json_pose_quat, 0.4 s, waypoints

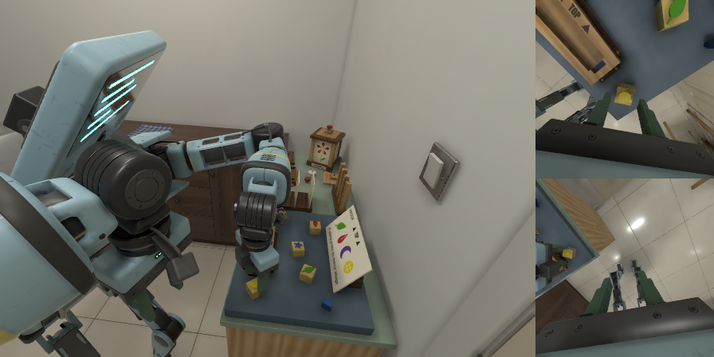R 404 -59 261, 0 0 -100, 0 -100 0, 46. L 455 146 89, 0 -1 -100, 86 -52 1, 46. Base. Camera 632 -199 617, -35 77 -53, 90 44 4
{"right": {"position": [0.404, -0.059, 0.261], "rotation": [0.001, -1.000, 0.000, -0.001], "gripper": 0.046}, "left": {"position": [0.455, 0.146, 0.089], "rotation": [0.004, 0.871, 0.492, -0.002], "gripper": 0.046}, "base": [0.000, 0.000, 0.000]}

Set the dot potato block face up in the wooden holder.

{"left": {"position": [0.454, 0.146, 0.066], "rotation": [0.005, 0.871, 0.492, -0.002], "gripper": 0.029}}
